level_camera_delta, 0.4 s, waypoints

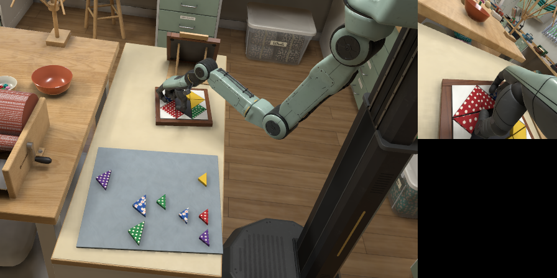R -7 1144 1397, 0 100 0, -84 0 55, 29, tips 23 23 130, 22 90 130, 8 53 80, -14 50 72. Base. Camera 1169, 9 68 73, 99 -13 0

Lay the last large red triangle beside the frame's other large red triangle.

R503487498t499500500i500500500m500500505r500498504 B500500500
